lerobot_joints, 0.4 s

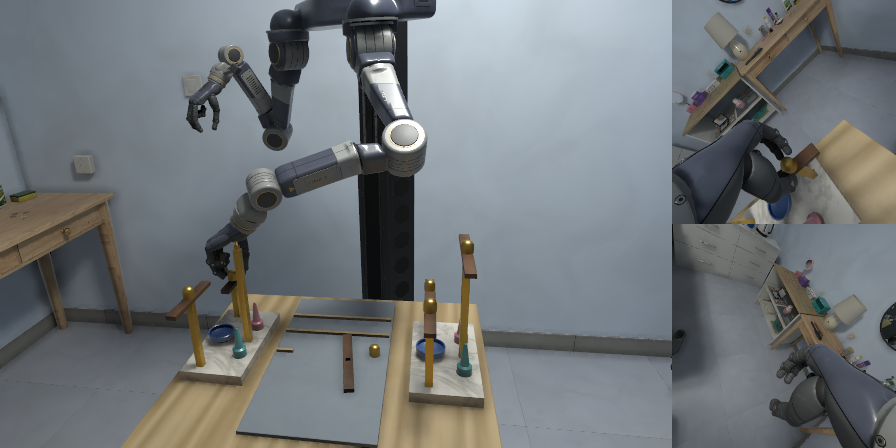R joints 86 31 -46 135 48 -113 -2, 331 -330 393, 0 0 -100, 100 0 0, 30, tips 15 24 125, 24 70 126, 7 69 125, -10 40 66, -21 39 59. L joints 65 49 -98 78 75 -46 -43, 486 204 135, 0 0 -100, -62 79 1, 28, tips 15 -25 124, 24 -68 125, 6 -68 125, -10 -39 64, -22 -39 57. Torso joints 741. Base. Camera 802 1185 605, -49 -80 -34, -84 54 -5
{"right_j1.pos": 85.8, "right_j2.pos": 30.5, "right_j3.pos": -45.6, "right_j4.pos": 135.3, "right_j5.pos": 47.5, "right_j6.pos": -112.8, "right_j7.pos": -1.7, "right_grip.pos": 32, "right_thumb_x.pos": 15.3, "right_thumb_y.pos": 23.9, "right_thumb_z.pos": 124.6, "right_index_x.pos": 23.5, "right_index_y.pos": 69.6, "right_index_z.pos": 125.6, "right_middle_x.pos": 6.5, "right_middle_y.pos": 69.0, "right_middle_z.pos": 125.1, "right_ring_x.pos": -9.6, "right_ring_y.pos": 39.9, "right_ring_z.pos": 66.1, "right_little_x.pos": -21.0, "right_little_y.pos": 39.3, "right_little_z.pos": 59.4, "left_j1.pos": 64.7, "left_j2.pos": 48.6, "left_j3.pos": -98.5, "left_j4.pos": 77.9, "left_j5.pos": 74.7, "left_j6.pos": -45.7, "left_j7.pos": -42.8, "left_grip.pos": 29, "left_thumb_x.pos": 14.6, "left_thumb_y.pos": -25.1, "left_thumb_z.pos": 124.1, "left_index_x.pos": 24.0, "left_index_y.pos": -68.0, "left_index_z.pos": 125.3, "left_middle_x.pos": 6.2, "left_middle_y.pos": -68.0, "left_middle_z.pos": 124.9, "left_ring_x.pos": -9.6, "left_ring_y.pos": -39.2, "left_ring_z.pos": 63.9, "left_little_x.pos": -21.8, "left_little_y.pos": -39.4, "left_little_z.pos": 57.0, "t1.pos": 740.6, "forward.pos": 0.0, "left.pos": 0.0, "turn_left.pos": 0.0}

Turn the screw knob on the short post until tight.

{"right_j1.pos": 85.8, "right_j2.pos": 30.6, "right_j3.pos": -45.5, "right_j4.pos": 135.3, "right_j5.pos": 47.6, "right_j6.pos": -112.8, "right_j7.pos": -1.7, "right_grip.pos": 32, "right_thumb_x.pos": 15.3, "right_thumb_y.pos": 23.9, "right_thumb_z.pos": 124.6, "right_index_x.pos": 23.5, "right_index_y.pos": 69.7, "right_index_z.pos": 125.6, "right_middle_x.pos": 6.5, "right_middle_y.pos": 68.9, "right_middle_z.pos": 125.1, "right_ring_x.pos": -9.7, "right_ring_y.pos": 39.8, "right_ring_z.pos": 66.1, "right_little_x.pos": -21.6, "right_little_y.pos": 39.3, "right_little_z.pos": 59.5, "left_j1.pos": 73.6, "left_j2.pos": 32.2, "left_j3.pos": -97.8, "left_j4.pos": 90.1, "left_j5.pos": 25.0, "left_j6.pos": -49.7, "left_j7.pos": 11.7, "left_grip.pos": 29, "left_thumb_x.pos": 14.6, "left_thumb_y.pos": -25.2, "left_thumb_z.pos": 124.1, "left_index_x.pos": 24.0, "left_index_y.pos": -68.1, "left_index_z.pos": 125.2, "left_middle_x.pos": 6.2, "left_middle_y.pos": -67.6, "left_middle_z.pos": 125.0, "left_ring_x.pos": -9.6, "left_ring_y.pos": -40.1, "left_ring_z.pos": 65.5, "left_little_x.pos": -21.0, "left_little_y.pos": -39.3, "left_little_z.pos": 58.9, "t1.pos": 740.3, "forward.pos": 0.1, "left.pos": -0.1, "turn_left.pos": 0.0}
